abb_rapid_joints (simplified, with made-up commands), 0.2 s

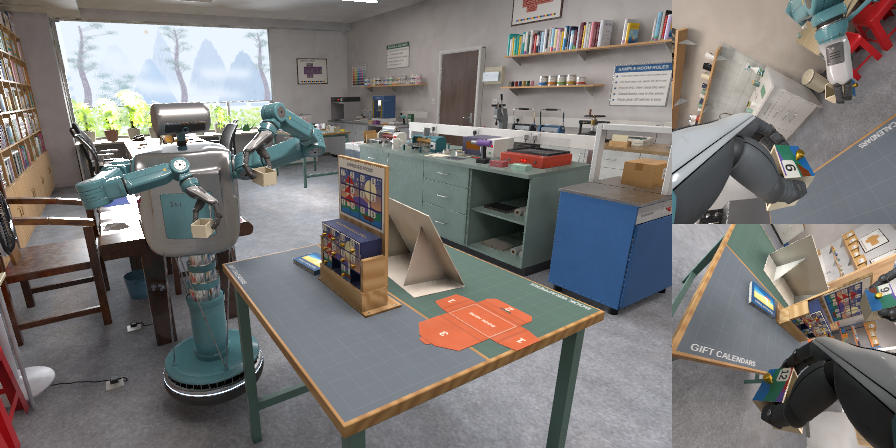R joints 95 6 -80 118 52 -84 32, 394 98 193, 38 -13 -92, 33 94 0, 48, tips 15 14 125, 21 77 126, 4 78 125. L joints 149 71 -104 111 111 -74 -22, 449 300 373, 29 18 -94, -52 86 0, 48, tips 15 -15 124, 21 -78 125, 4 -78 125. Torso joints 282. Base. Camera 1853 302 628, -94 17 -30, 18 98 -3
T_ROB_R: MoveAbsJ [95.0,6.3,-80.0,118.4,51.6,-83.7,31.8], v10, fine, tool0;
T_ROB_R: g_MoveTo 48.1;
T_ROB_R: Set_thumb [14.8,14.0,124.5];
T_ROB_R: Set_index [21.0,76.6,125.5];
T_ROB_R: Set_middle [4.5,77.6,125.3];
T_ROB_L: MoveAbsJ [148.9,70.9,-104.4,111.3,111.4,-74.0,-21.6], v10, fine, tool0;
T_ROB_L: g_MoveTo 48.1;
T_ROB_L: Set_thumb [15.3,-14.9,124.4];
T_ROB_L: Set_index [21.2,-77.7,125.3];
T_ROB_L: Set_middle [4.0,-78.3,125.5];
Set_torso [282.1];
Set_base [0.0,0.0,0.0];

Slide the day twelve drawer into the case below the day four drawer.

T_ROB_R: MoveAbsJ [95.0,6.2,-80.0,118.3,51.6,-83.7,31.8], v60, fine, tool0;
T_ROB_R: g_MoveTo 33.3;
T_ROB_R: Set_thumb [15.3,33.1,121.5];
T_ROB_R: Set_index [20.4,63.5,123.5];
T_ROB_R: Set_middle [4.8,69.7,123.4];
T_ROB_L: MoveAbsJ [148.9,70.9,-104.4,111.2,111.4,-74.1,-21.6], v100, fine, tool0;
T_ROB_L: g_MoveTo 33.4;
T_ROB_L: Set_thumb [16.4,-33.9,121.4];
T_ROB_L: Set_index [20.2,-64.5,123.3];
T_ROB_L: Set_middle [4.2,-71.3,124.2];
Set_base [19.9,-33.1,6.2];
